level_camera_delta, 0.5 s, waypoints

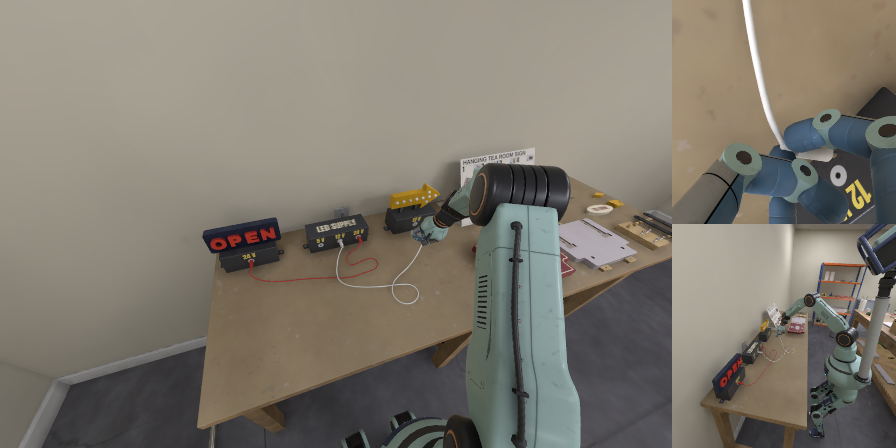R 344 655 620, -11 95 30, -33 -32 89, 16, tips 0 28 100, 9 4 131, -9 4 132. Base. Camera 709, 0 67 74, 100 0 0

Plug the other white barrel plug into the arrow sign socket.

R514525549500508499485t500499499i495500497m504499498 B500500500
